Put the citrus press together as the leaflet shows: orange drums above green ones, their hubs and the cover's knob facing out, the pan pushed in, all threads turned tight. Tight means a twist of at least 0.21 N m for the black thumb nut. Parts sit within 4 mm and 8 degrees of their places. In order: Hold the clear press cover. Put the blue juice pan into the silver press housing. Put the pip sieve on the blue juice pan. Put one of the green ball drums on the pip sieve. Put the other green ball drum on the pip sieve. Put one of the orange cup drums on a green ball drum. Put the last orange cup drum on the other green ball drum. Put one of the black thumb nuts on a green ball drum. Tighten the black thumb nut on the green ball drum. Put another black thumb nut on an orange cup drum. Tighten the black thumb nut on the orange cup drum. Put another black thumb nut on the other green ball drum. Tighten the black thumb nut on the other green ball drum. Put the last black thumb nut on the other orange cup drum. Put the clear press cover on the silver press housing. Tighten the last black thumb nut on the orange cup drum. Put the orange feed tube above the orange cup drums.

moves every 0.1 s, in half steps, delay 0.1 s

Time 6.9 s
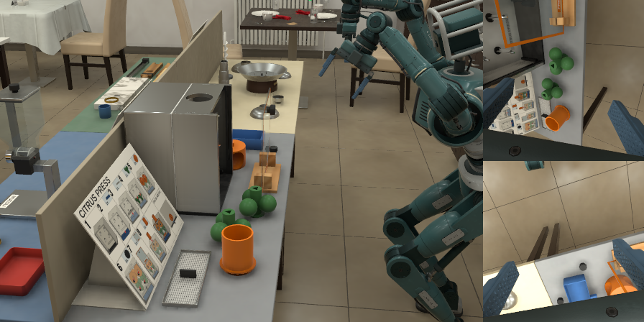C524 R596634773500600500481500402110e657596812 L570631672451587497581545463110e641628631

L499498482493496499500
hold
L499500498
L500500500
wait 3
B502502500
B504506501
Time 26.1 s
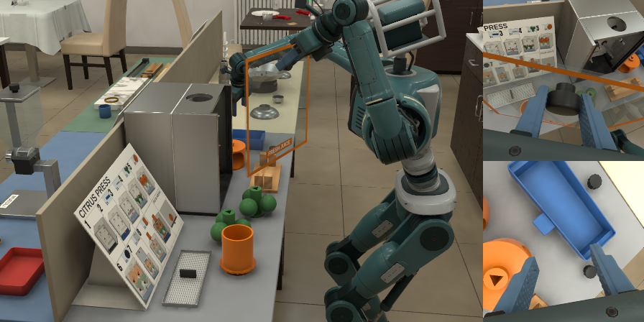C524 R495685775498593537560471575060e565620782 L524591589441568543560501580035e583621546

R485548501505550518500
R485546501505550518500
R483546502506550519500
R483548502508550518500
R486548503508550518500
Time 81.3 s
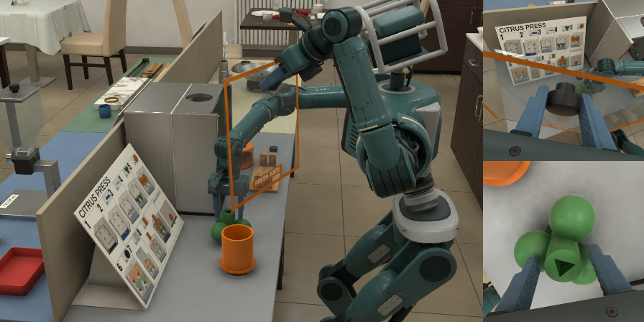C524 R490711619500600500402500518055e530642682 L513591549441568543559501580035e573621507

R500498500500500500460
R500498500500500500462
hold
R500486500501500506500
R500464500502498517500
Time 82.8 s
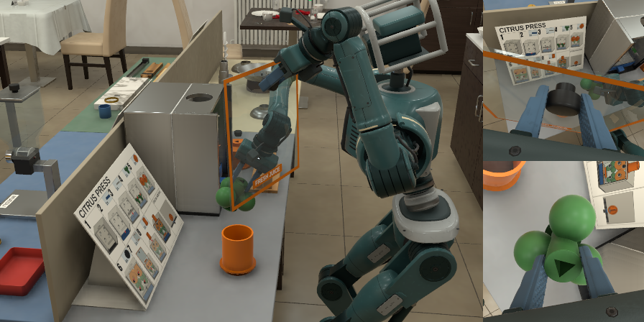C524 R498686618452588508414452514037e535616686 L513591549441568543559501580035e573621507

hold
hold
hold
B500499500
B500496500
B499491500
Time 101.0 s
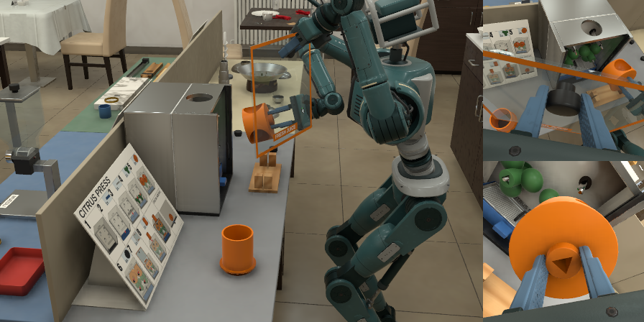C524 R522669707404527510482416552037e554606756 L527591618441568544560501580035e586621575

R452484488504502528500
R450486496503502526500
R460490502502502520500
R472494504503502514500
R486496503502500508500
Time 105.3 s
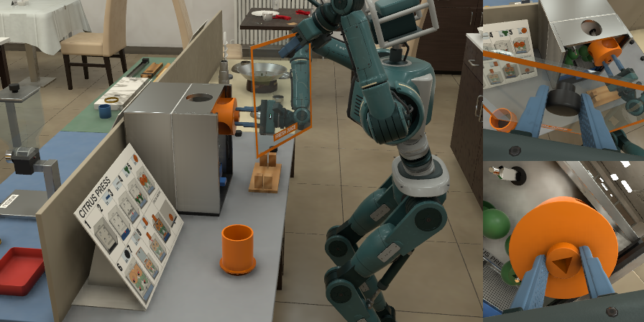C524 R493664705401500512506413549037e554609749 L527591618441568544560501580035e586621575

R443496509e496506502
R440496508
R443496509
R454496507
R467496507
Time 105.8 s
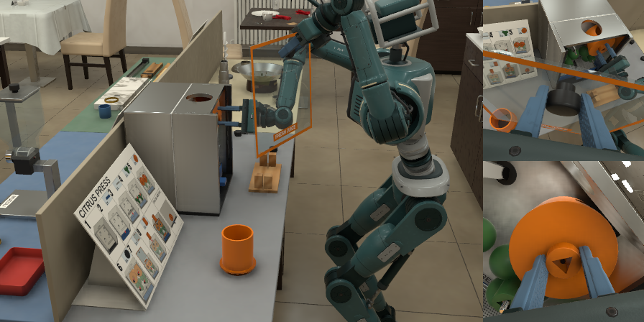C524 R477664706401500512506413550037e552612751 L527591618441568544560501580035e586621575

R484496504
hold
hold
R499496503500500500521
hold
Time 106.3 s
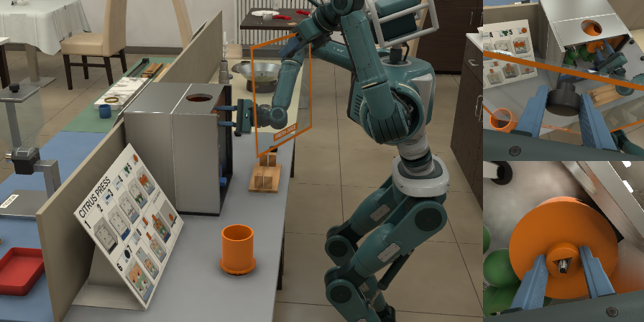C524 R474664707401500512506413550038e552613751 L527591618441568544560501580035e586621575

R500500500
hold
R504502498
R521502497
R545500494
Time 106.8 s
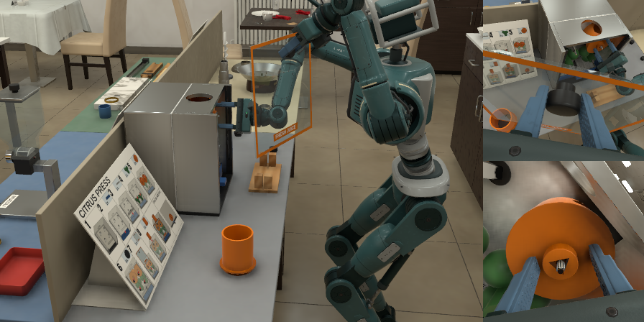C524 R475664707401500512507413550058e552613751 L527591618441568544560501580035e586621575

R565500489e510482490
R575500484500500496500
R575504475499500487500
R572506465496500477500
R570508452495502466500
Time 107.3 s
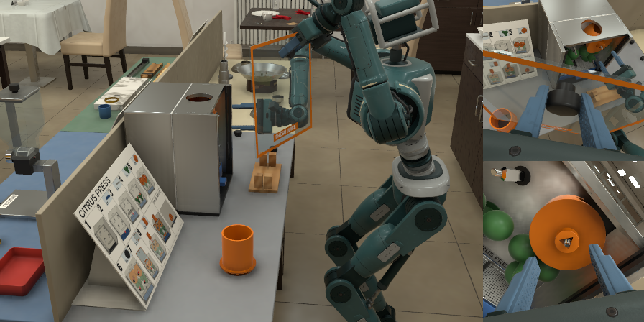C524 R493665702401507512500413550058e554609750 L527591618441568544560501580035e586621575

R567510447495502462500
R561510448495500462500
R550508459496500468500
R540506469498500476500
R529506477498500483500
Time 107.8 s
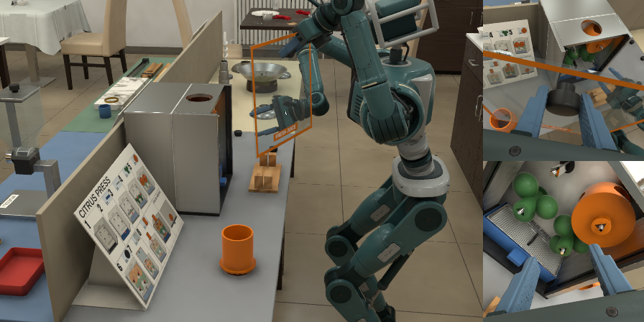C524 R509667690408538512474420553058e555606748 L527591618441568544560501580035e586621575

R514502488497500490500
hold
R500500500
hold
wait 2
B504501500
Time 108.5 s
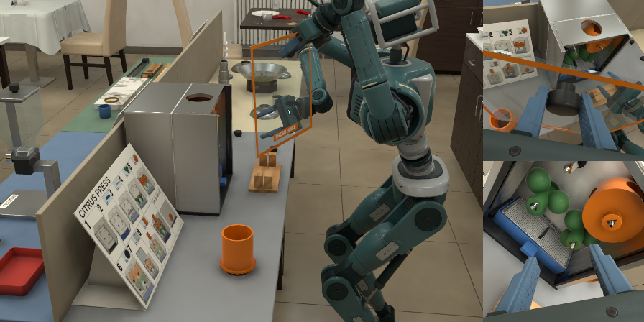C524 R512668687411544511469422554058e555607747 L527591618441568544560501580035e586621575

B515505501
B530510502
B544514502
B550515503
B549515503
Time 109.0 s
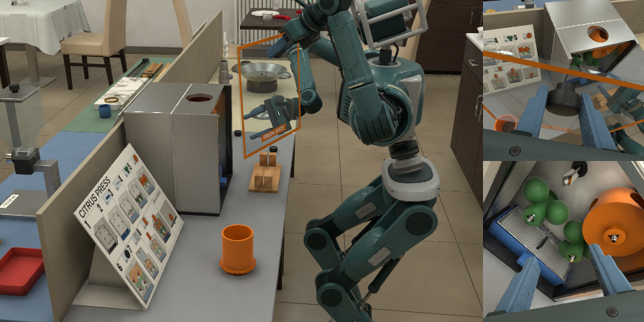C524 R501668685411544511468422554058e543607745 L516591615441568543560501580035e575621572

B541513502
B528509501
B512504501
hold
hold
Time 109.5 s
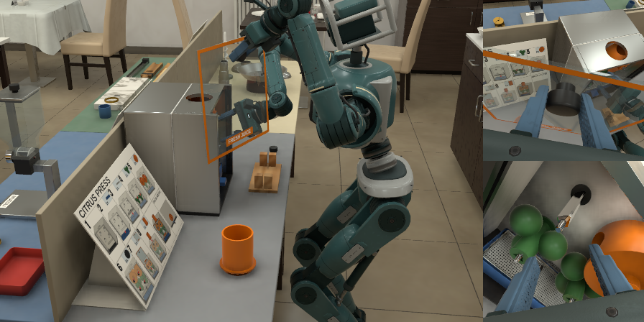C524 R480668680411544510468422554058e523607741 L496592611441568543559501580035e556621569

hold
hold
hold
hold
hold
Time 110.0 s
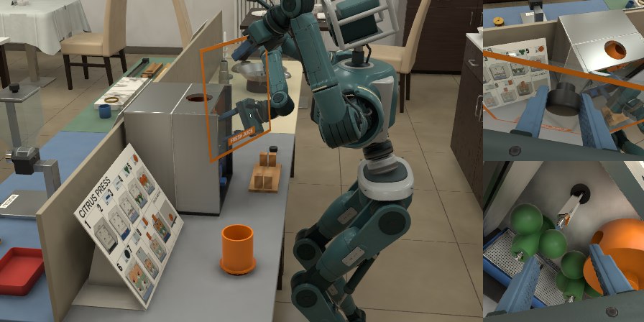C524 R482668681411544510468422554058e524607741 L498591611441568543559501581035e557621569

hold
R520484503
R541464505
R554444511
R555432520
R545424537
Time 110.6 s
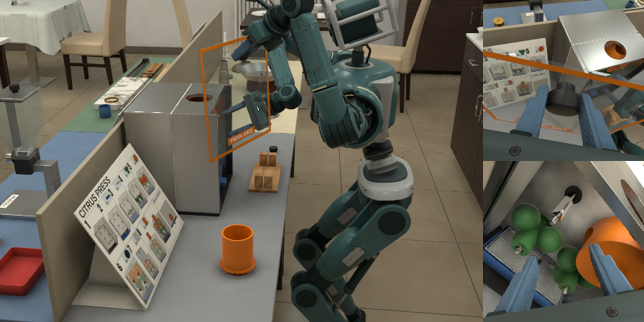C524 R489661682411544510468422554058e526602743 L498591611441568543559501580035e557621569

R534420554
R522422573
R511432586501502497500
R503448597499502485500
R500466603496502472500
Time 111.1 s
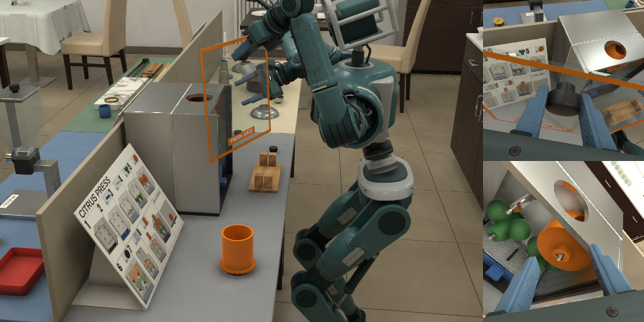C524 R497641697411545510467422554058e533592763 L498591611441568543559501580035e557621569

R493486607494502460500
R488502607495500453500e535542622
R483518605494500448500
R477532599494502448500
R471546592494502448500
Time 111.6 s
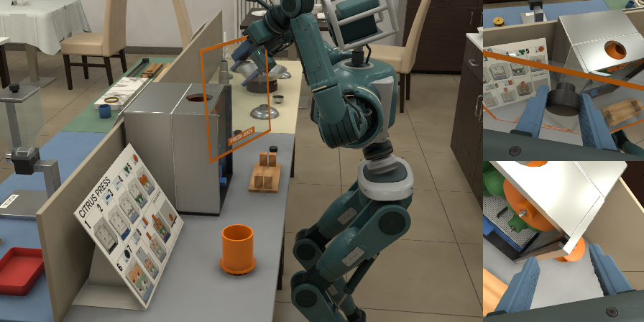C524 R495638726434575508441443557058e542601797 L498591611441568543559501581035e557622569

R465558586494500448500
R459566575494500448500
R455570564494500448500
R449576553496500452500
R446578543497500461500
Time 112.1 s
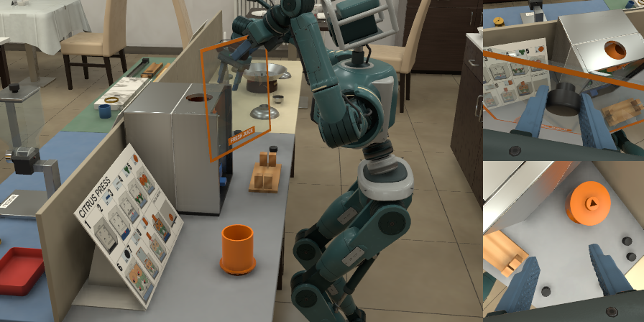C524 R485654747479598502422482560058e540616806 L498591611441568543559501581035e557621569

R441580537497502474500
R434580529499500487500
R430580522e467532470
R429582516501500502500
R430582509
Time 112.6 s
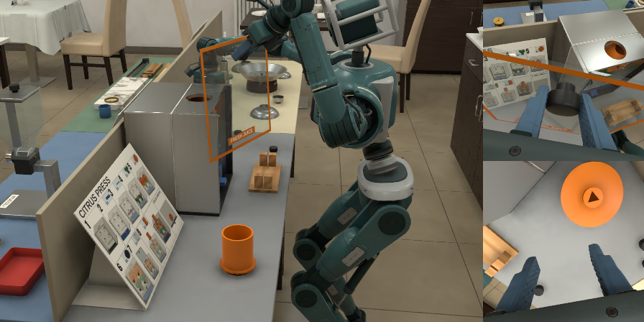C524 R468675756502600500420501560058e530627799 L498591611441568543559501581035e557621569

R432582505
R443572500
R460558497
R474544498
R486530499
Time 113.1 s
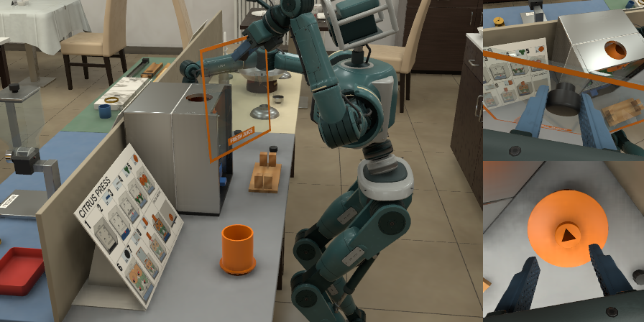C524 R452696758501600499420501561058e521637787 L498591611441568543559501581035e557621569

R493516499
hold
hold
hold
R500508500
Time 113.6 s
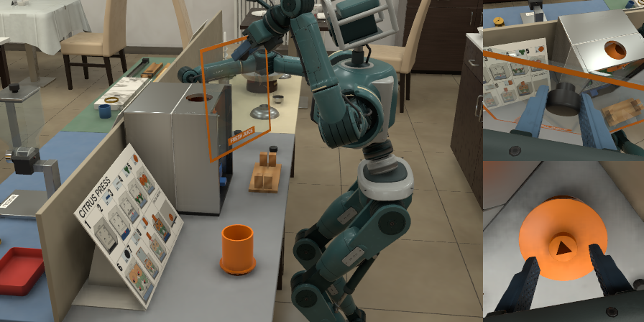C524 R450700757500600500420500561058e520640785 L498591611441568543559501581035e557621569

R502518499500498500500
R502526499
R502530499
R502528499
R500522500
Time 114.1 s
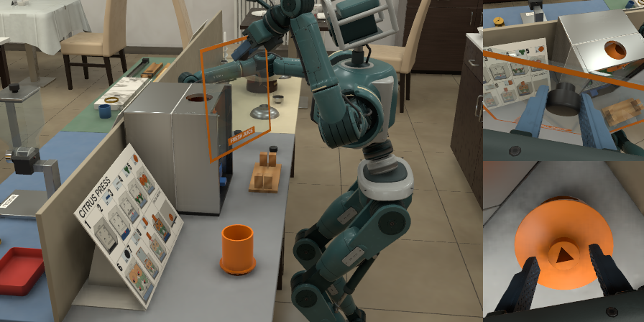C524 R450706757500600500420500560058e520642785 L498591611441568543559501581035e557621569

R500516500
R501512502
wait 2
R500500500
hold
R500500500498498501460
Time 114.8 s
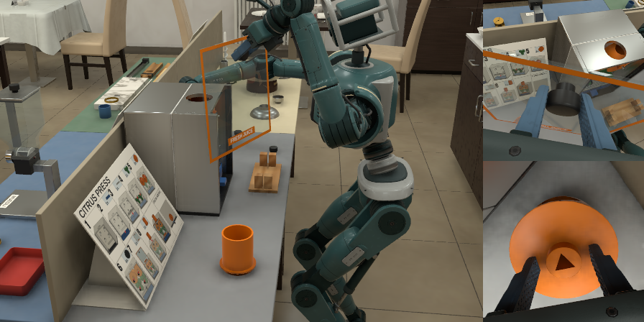C524 R450709757500600500420500560058e520644785 L498591611441568543559501581035e557621569

R500500500498498501460
R500500500500500500460
R500500500500500500460
R500498500501500502460
hold
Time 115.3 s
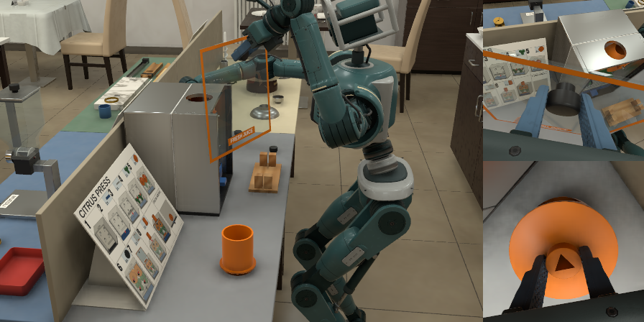C524 R450709757500600499419500559037e520644785 L498591611441568543559501581035e557621569

R500496500500500500500
R503480501
R508458502
R521430505
R533414507
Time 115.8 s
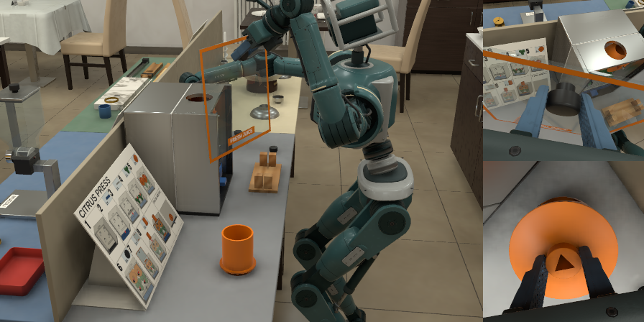C524 R452704758500600500419500559037e521642787 L497591611441568543559501581035e557621569

R545406507
R555408509
R561408507503500501500
R562412505506496503500e539448538
R563416502518486508500
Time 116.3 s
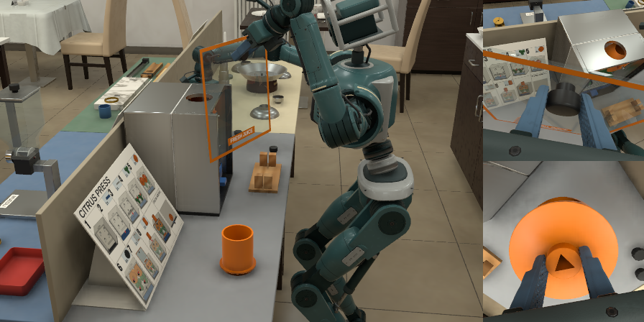C524 R465680760499600501419498559037e529630799 L498591611441568543559501580035e557621569

R565418498531476515500
R567420488537472521500
R565426480537474521500
R560436481532476521500
R553446484527478520500
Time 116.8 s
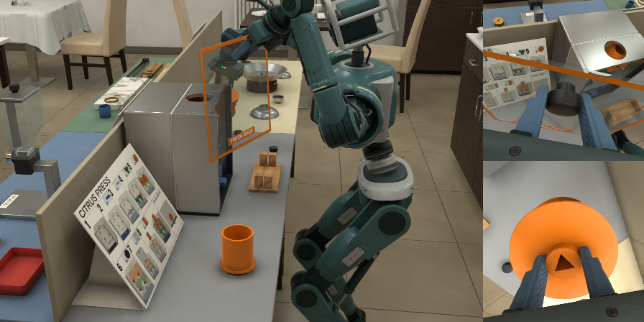C524 R483659758479594528411470535037e538616804 L498591611441568543559501581035e557621569

R542460493519484514500
R530472497513490511500e521468500
R515484499507494505500e515474499
R506492499
hold
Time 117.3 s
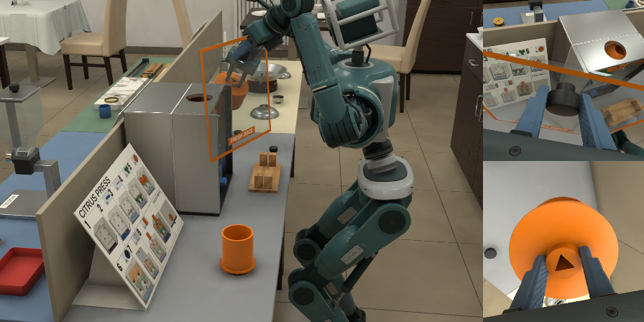C524 R491652756466587537412457520037e543607804 L498591611441568543559501581035e557621569

hold
R500498500501500502500 B499500500
B492503500
R502498499 B481510500
B467517500
B457521500
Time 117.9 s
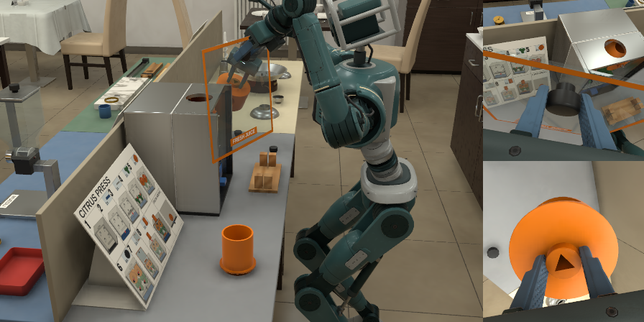C524 R494652755466587536412457521037e547607802 L500591610441568543559501580035e560621567

B450524499
B448526499
B450525499
B456522500
B465517500
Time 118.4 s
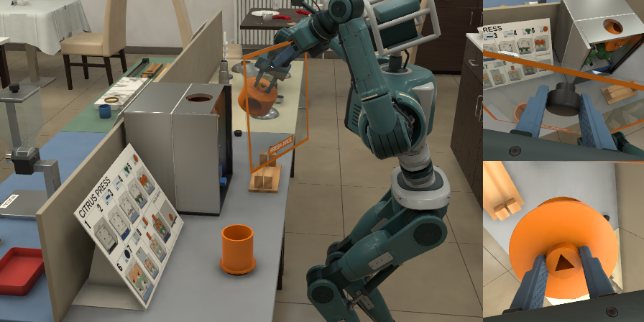C524 R519652738466587537412457521037e571607786 L525591593441568543559501580035e584621551

B477511500
hold
hold
hold
hold
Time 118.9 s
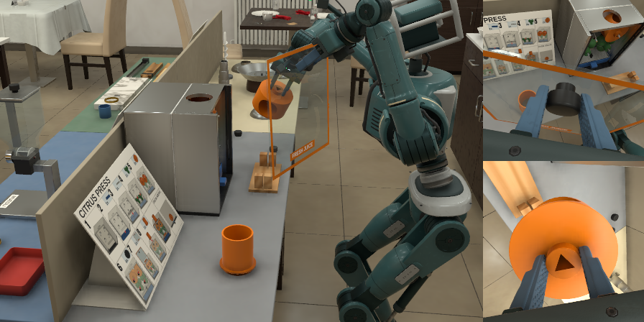C524 R529652732466587537412457520037e581607779 L535591587441568543559501580035e594621544

hold
hold
hold
R493504479508494507500
R486508453516486516500
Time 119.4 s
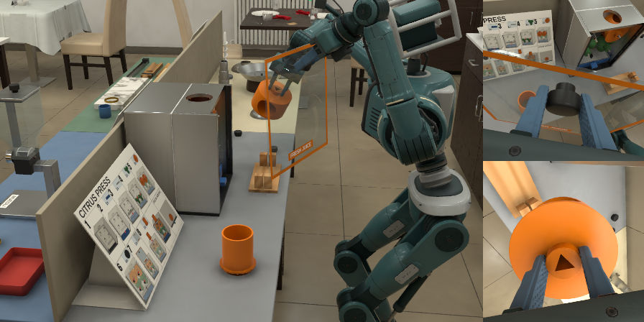C524 R528652732466587537412457521037e581607779 L535591587441568543559501580035e594621544

R481512428523478526500
R477514412529472532500
R477516405528470535500
R478516402525470537500
R480516401524470539500
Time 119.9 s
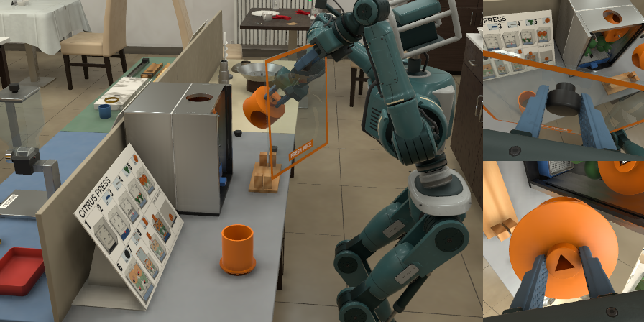C524 R523656713439566544424435491037e570604762 L535591587441568543559501580035e594621544

R479514400522470540500e475482384
R476514402518470540500e488480379
R470516405516470541500e489500385
R461518408514472542500e485522394
R455518415511474542500e486534407
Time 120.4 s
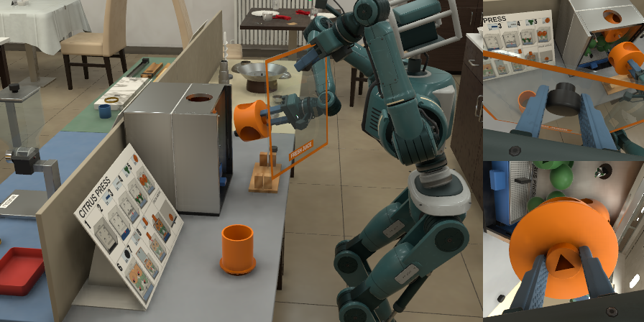C524 R516661686409529531460418460037e563602731 L535591587441568543559501580035e594621544

R459512438508478535500
R464508463506482527500e488532470
R471502484502490517500
R479500495501496511500
hold
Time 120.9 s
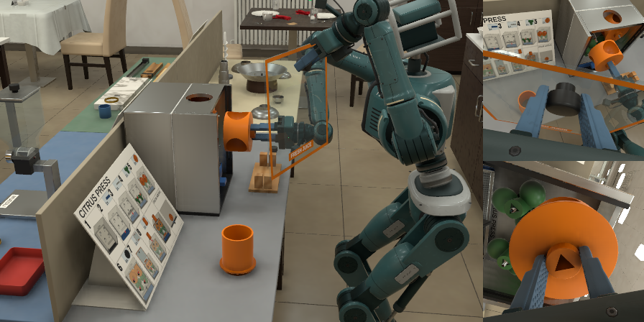C524 R506665670401502513492414450037e560610716 L535591587441568543559501580035e594621544

R496496502499500503500
hold
hold
R501498502
hold
hold
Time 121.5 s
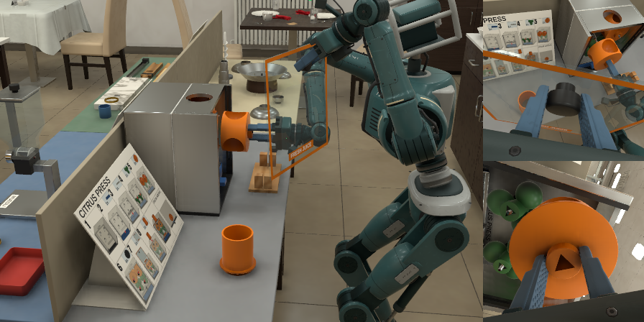C524 R504665670401500513493414450037e560611716 L535591587441568543559501580035e594621544

R499498503
hold
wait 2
R498498501
R494496501500500504500
R489496501
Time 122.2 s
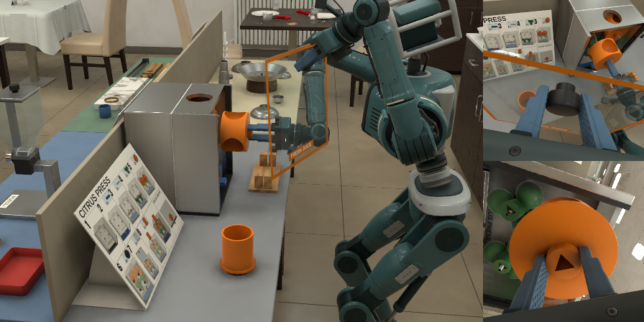C524 R504665671401500513493414450037e560611716 L535591587441568543559501580035e594621544

R489498501
R491498500501498502500
R489496501
R489496501
R489496501
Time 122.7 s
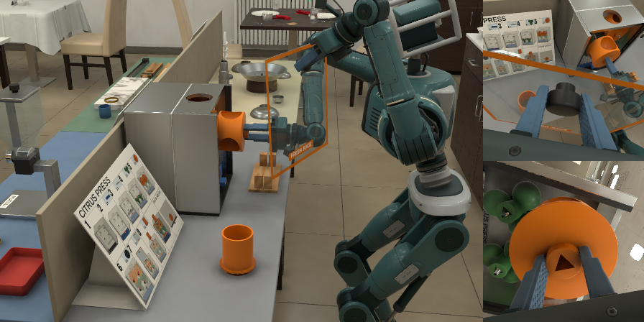C524 R501665671401499512495414450037e559611717 L535591587441568543559501580035e594621544

R490496503
R490496503
R489498501
R489498501
R489498501
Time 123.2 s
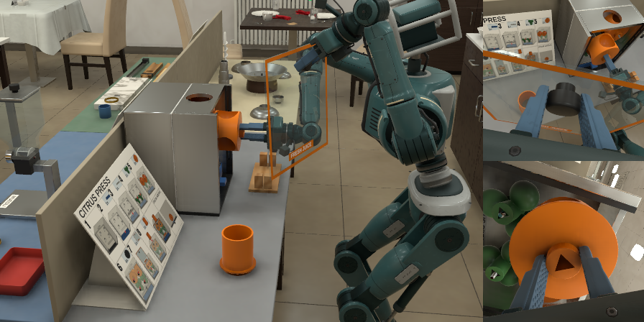C524 R497665671401499512495414450037e559611717 L535591587441568543559501580035e594621544

R489498501
R489498501
R489496501
R491496500
R491498500
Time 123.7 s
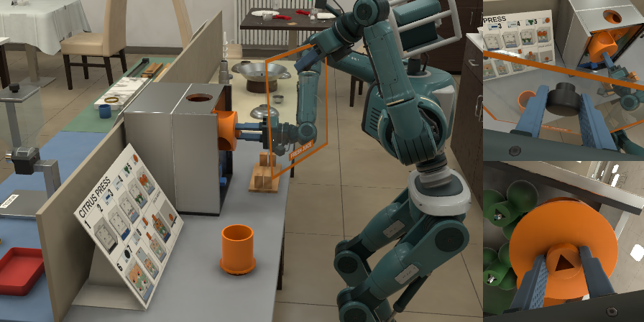C524 R494664672401499512495414450037e559612718 L535591587441568543559501580035e594621544

R489498501
R490496503
R490496503
R490498503
R494498501
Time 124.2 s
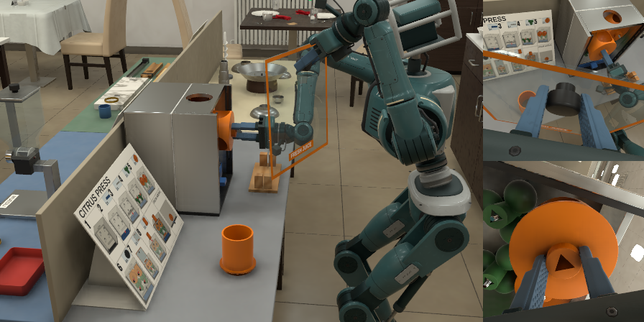C524 R491664672401499512495414450037e558612718 L535591587441568543559501580035e594621544

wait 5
R500496500
hold
hold
hold
R487496501
R470496503
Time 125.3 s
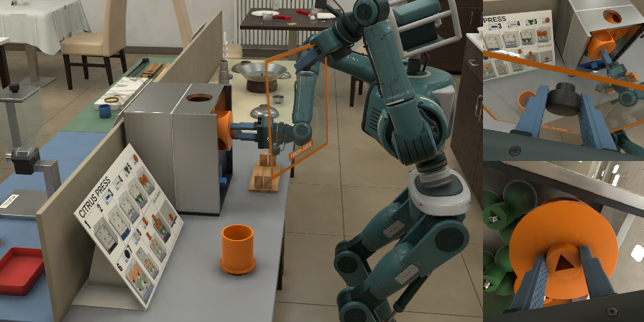C524 R491664672401499512494414450037e558612718 L535591587441568543559501580035e594621544

R453496505
R442496507
R438496507
R442496507
R455496504
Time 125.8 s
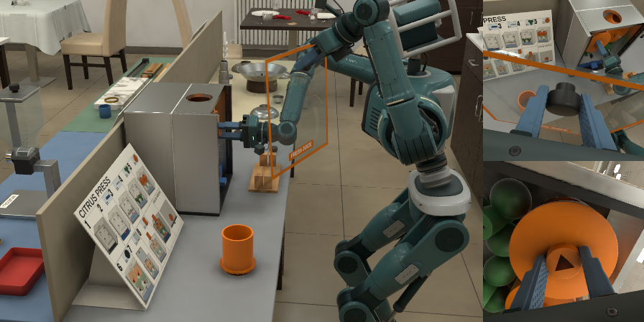C524 R478664673401500512494414450037e557616719 L535591587441568543559501580035e594621544

R470496503
R487496501
hold
hold
R499496498501498502521
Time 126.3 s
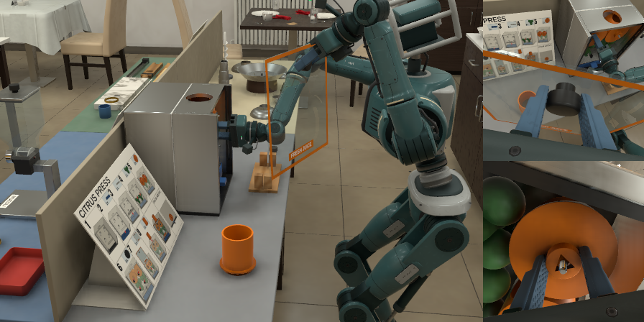C524 R470664674401500512494414450037e556619719 L535591587441568543559501580035e594621544

hold
hold
hold
hold
hold
